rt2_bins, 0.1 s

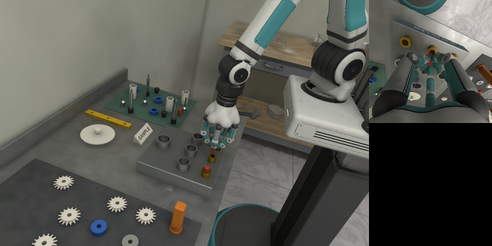R 354 205 123, 0 0 -100, 59 81 0, 10, tips 0 -13 146, 12 -4 147, 8 10 147, -8 10 147, -13 -4 146. Base. Camera 329 923 638, 15 -82 -54, -95 -27 15

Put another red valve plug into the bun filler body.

0 128 129 126 128 128 128 255 128 128 128 128 128 128 128 128 128 128 128 128 128 128 128 128 128 128
